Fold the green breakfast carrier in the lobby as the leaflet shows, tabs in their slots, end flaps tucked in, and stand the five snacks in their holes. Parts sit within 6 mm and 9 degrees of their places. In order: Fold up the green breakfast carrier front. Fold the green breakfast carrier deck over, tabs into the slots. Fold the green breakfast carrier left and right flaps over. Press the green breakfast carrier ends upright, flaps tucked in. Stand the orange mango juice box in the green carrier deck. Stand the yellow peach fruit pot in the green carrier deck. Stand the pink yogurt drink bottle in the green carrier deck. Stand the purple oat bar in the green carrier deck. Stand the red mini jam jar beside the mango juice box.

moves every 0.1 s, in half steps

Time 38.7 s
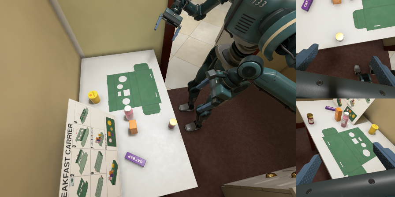C559 R527624433459550424411459521110e598635517 L557625327456590500517508598110e641585282

hold
B501501501
B504503502
B505503503
hold
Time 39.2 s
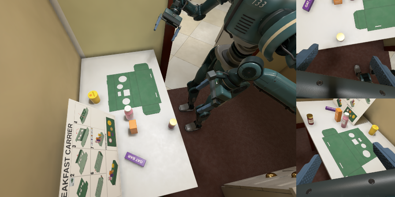C559 R527624432460550423411459520110e597635516 L557625326456590500517508598110e641585281

B501501501
B501501500
B502501501
B503502501
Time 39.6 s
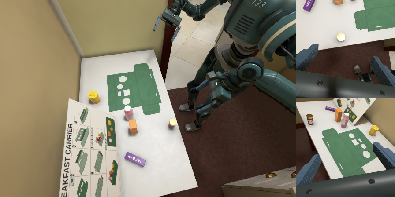C559 R526624431460550423411459520110e596635516 L557625325456590500516508598110e641585281

B504503502
B505503502
B505503503
B506504503
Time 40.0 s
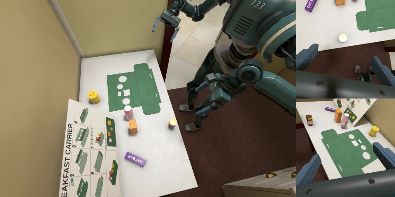C559 R524624429460550423411459520110e594635514 L555625323456590500516508598110e640585279

B506505504
B507505504
B507505504
B508505504
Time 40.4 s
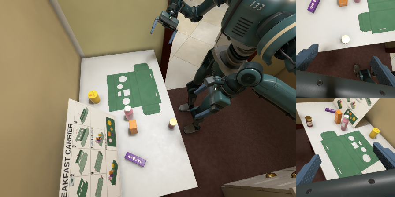C559 R521624425461550423411459519110e590635511 L554625319456590499515508599110e639585277

B508505505
B509506505
B509506505
B509506505
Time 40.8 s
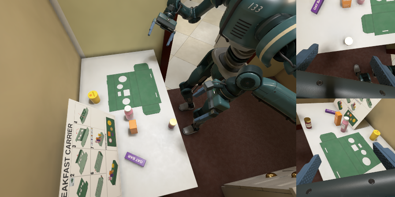C559 R518624421462550422410459517110e585635507 L552625315456590499513508599110e638585274

B509506505
B509506505
B509506505
B509506505
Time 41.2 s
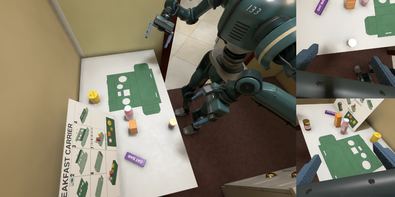C559 R515624416463550421410459516110e581635503 L550625311456590498512508599110e637585271

B509507505
B509506505
B508506504
B508505504
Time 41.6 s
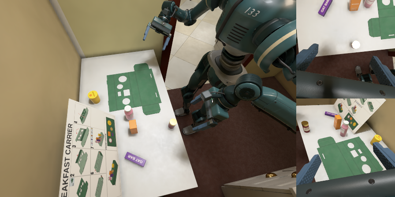C559 R511624411465550421410459515110e576635499 L549625307456590497510508599110e635585268

B508505504
B507505504
B506505504
B506504504
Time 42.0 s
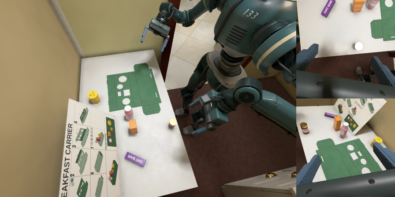C559 R509624407466550421410459514110e573635496 L547625303456590497509508599110e635585265

B506503503
B505503502
B504503502
B503502502
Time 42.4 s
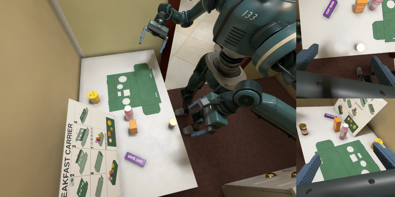C559 R507624404466550420410459513110e570635494 L546625301456590497508508599110e634585264

B502502501
hold
hold
hold
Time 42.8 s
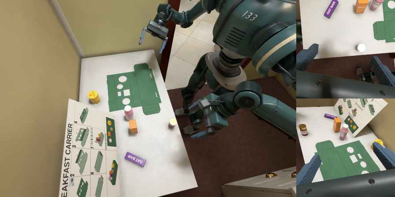C559 R507624403466550420410459513110e570635493 L546625300456590497508508599110e634585263

hold
hold
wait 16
R500506500e500506500 L500506500e500506500
R500520500e500520500 L500520500e500520500
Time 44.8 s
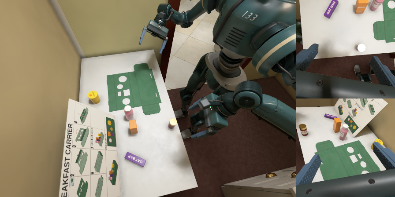C559 R507625403466550420410459513110e570636493 L546625300456590496508508599110e634586263

R500538500e502536501 L500538500e500536500
R500550500e504544500 L500550500e502548501
R500552500e506546501 L500552500e502550501
R500548500e503544499 L500548500e500546500
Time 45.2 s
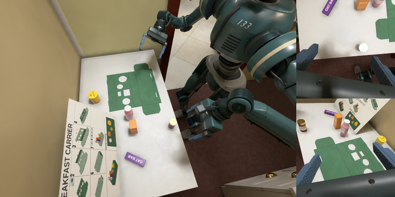C559 R507633403466550420410459513110e571644493 L546634300456590497508508599110e634595263

R500544500e500544500 L500544500e500544500
R500538500e496542500 L500538500e500540500
R500526500e491536500 L500526500e498532499
hold
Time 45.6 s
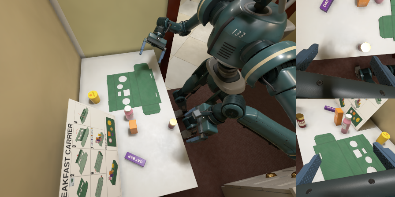C559 R507642403466550420410459513110e570653493 L546643300456590497508508599110e634603263

R500500500
hold
hold
hold
B501501500
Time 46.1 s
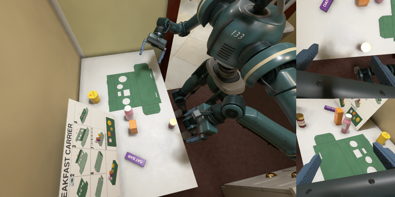C559 R507642403466550420410459513110e570653493 L546643300456590496508508599110e634603263

B504507500
B508516500
B511524499
B514528499
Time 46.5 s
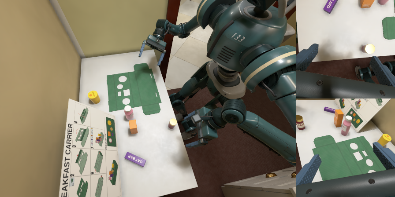C559 R505642397466550420410459513110e569653487 L545643294456590496508508599110e632603257

B514528499
B513525500
B509518500
B505510500
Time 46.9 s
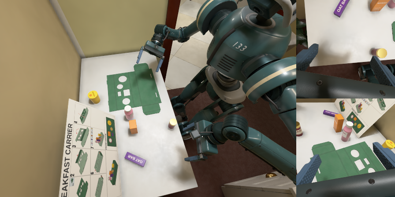C559 R503642386466550420410459513110e566653476 L542643282456590497508508599110e630603245

B508503505
B520502517
B534505530
B543508536
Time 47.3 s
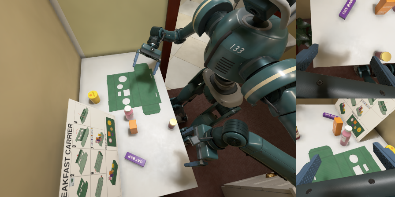C559 R496642378470550419409459509110e555653470 L540643276456590494504508600110e629603243

B541507534
B529505524
hold
hold
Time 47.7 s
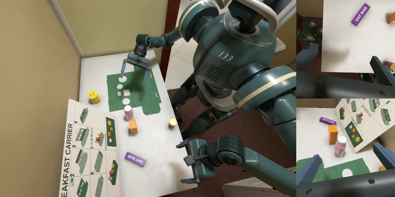C559 R484643363476550417409460502110e537653460 L535643265457590492497508600110e627603239

hold
hold
hold
hold
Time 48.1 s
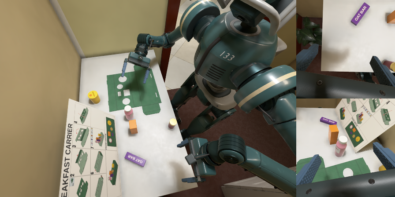C559 R485642364475550417409459503110e538653461 L536643266457590492497508600110e627603239

hold
E496499
E476492
E445481
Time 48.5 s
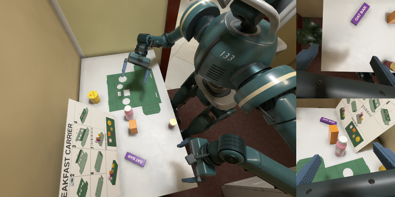C559 R485642364475550417409459503110e538653461 L536643266457590492497508600110e627603239

E415471
E402466
E410470
E439479
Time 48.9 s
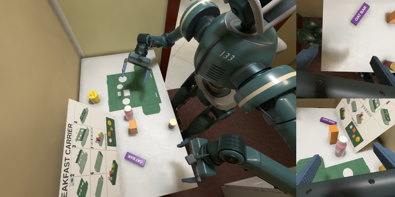C559 R485642364475550417409459503110e538653461 L536643266457590492497508600110e627603239

hold
hold
hold
hold
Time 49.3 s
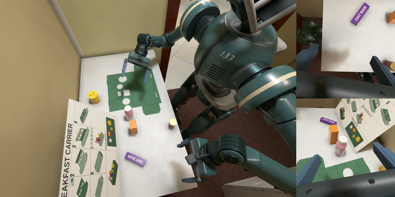C559 R485642364475550417409459503110e538653461 L536643266457590492497508600110e627603239

hold
hold
R490498503502500498460 L490496503500502500460e486524498
R481494506506500497460 L477492510502504502460e466546500
R475494507508498497460 L468490513502504502460e456554499
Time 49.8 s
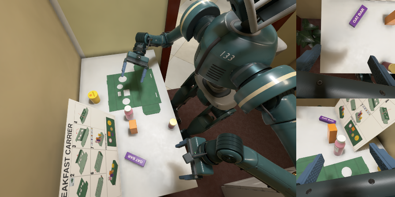C559 R482642365476553418408460501091e535652460 L533642267456590493499507600095e624608239

R475494507507498495460 L468492513500504502460
R464504512509498493460 L457494521502506502460
R440522520515496490460 L433500541504510502460
R417540525521496488460 L417508561502514504460
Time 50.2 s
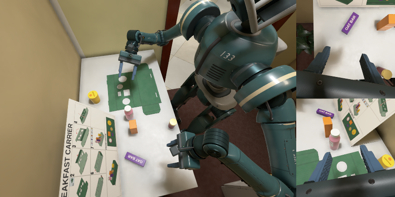C559 R472644368481561423406466496055e527649460 L521641273454589497504506600059e609621240

R411550526524496486460 L423514582501516506460
R415554527524496486460 L441518594503516506460
R419558527524496486460 L457520602504514504460
R419562527523496488467e450482458 L466522607504514504464
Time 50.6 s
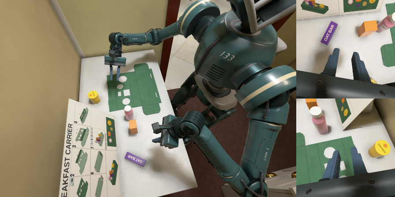C559 R454656374491575435403477488019e515643455 L509645294452587504515504599023e588633248

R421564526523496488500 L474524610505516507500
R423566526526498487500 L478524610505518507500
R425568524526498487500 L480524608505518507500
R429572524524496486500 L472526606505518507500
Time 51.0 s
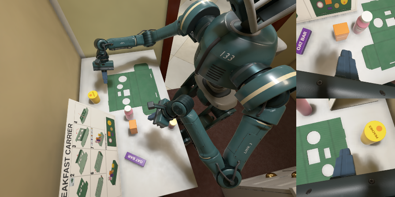C559 R440669379499585447402488483000e504638444 L505650314449585512526502597000e575641258

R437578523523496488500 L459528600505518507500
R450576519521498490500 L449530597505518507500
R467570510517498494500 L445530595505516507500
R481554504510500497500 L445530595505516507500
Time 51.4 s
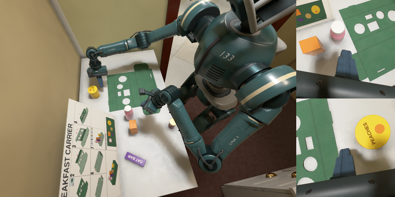C559 R429685383508591460402500479000e495631430 L494657338447582522539500592000e564646270

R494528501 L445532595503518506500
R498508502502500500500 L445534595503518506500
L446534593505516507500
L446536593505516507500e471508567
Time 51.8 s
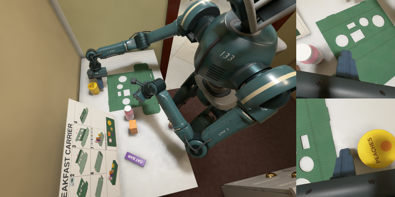C559 R428687384508592462402500479000e494630428 L484663355447580529549500587000e556647284

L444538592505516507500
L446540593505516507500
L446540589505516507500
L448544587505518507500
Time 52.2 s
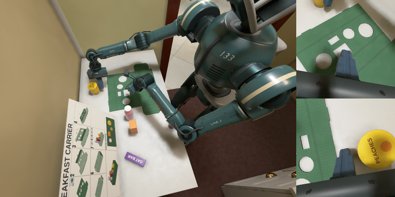C559 R428687384508592462402500479000e494630428 L473672375448577538559500581000e549647299

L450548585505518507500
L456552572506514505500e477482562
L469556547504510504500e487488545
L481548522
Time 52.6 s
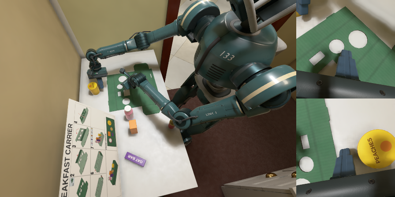C559 R428688384508592462402500479000e494630428 L464684391450574546568501573000e544643312

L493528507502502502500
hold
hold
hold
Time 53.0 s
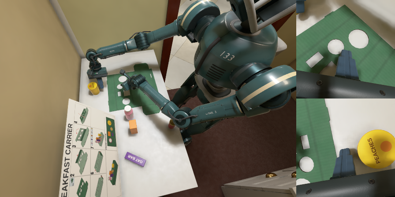C559 R428687384508592462402500479000e494630428 L463686391450573546568501573000e545644313

hold
R505526511 L496526502502500498500
R510550519 L493548505
R512552517 L495548506
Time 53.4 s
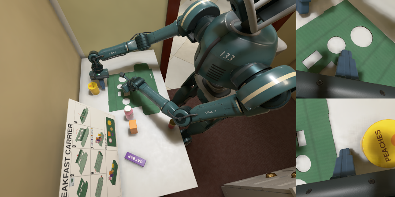C559 R429694386508592462402500479000e496632428 L462692392451573547568499573000e545644315

R511530507 L498534504
R514514504 L500530498
R520512504 L502538496498498498500
R525512507 L502540496
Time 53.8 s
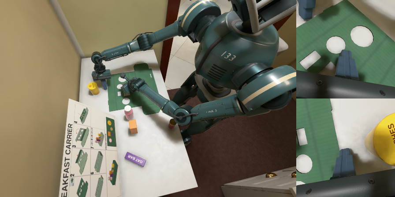C559 R432695387507592461402498479000e498634431 L462693393449571548568500573000e546644317

R527512507e523526525
R523512507500500496500
hold
hold
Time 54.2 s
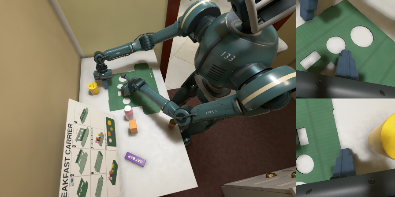C559 R433695387504592461402496480000e500638435 L463693393449571549569499573000e546645316

hold
R518502504500498500500
R517492506499498510500
R517486506496500518500
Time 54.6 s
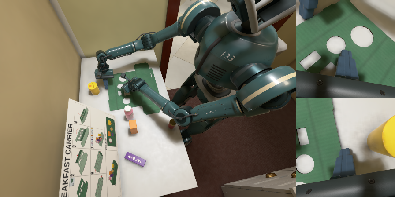C559 R434693387496591460403487480000e503639439 L463693393449571549569499573000e546645316

R517488506496500522500
R517490506496498522500 L495540491
R517490506496498522500
R517492506495498524500
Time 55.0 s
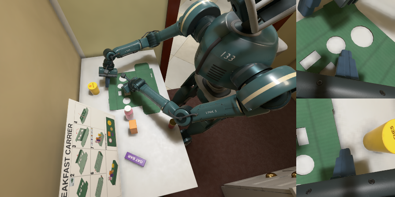C559 R435690387479588456407468481000e511643449 L463693393450571549569499572000e546645316

R515494506496498520500
R506502503498498498500
R494510499503498476500
R484518496506498466500
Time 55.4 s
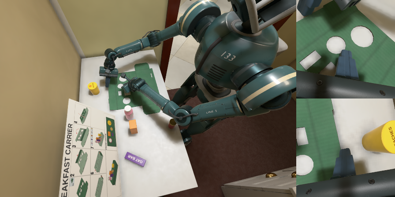C559 R435690387478587455408467481000e512643450 L463693393449571549569499572000e546645317

R478520496505498470500
R482524496505500476500
R492526499504500482500
R498518500503500490500
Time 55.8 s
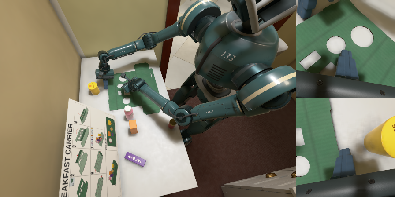C559 R433694387492590458404482480000e505640441 L463693393449571549569499573000e546645317

hold
R496504502
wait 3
R494506501
R494508501
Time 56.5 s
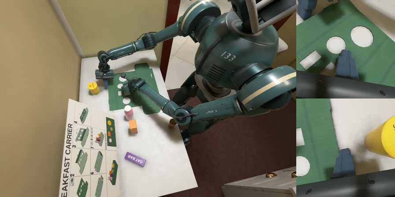C559 R433694387492591459404482480000e504640440 L463693393449571549569499573000e546645317

R494508501
hold
hold
R498504502
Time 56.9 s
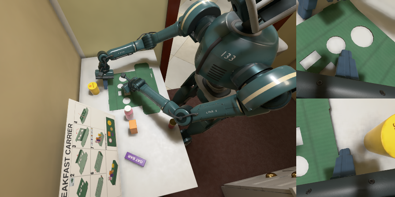C559 R432695387492591459404482480000e504640440 L463693393449571549569499573000e546645317

R506504503
R513502505
R515490506
R517478506500500496500e510502515
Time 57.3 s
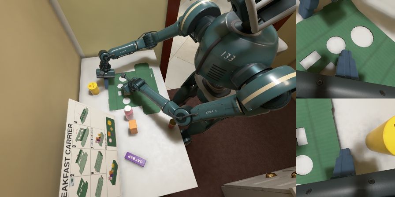C559 R434692387491590458404481480000e506641443 L463693393449571549569499573000e546645317

R521476506502498484500
R523476507505498474500
R527478507505498472500
R531482507505500476500
